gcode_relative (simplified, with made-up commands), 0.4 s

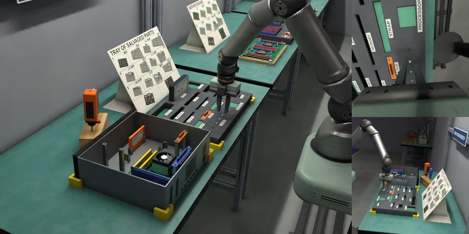R 475 -118 78, 0 0 -100, -100 3 0, 21. Base. Camera 92 1221 800, 35 -80 -49, -91 -42 3

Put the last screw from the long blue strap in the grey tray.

G91 G1 X0.4 Y81.0 Z30.7
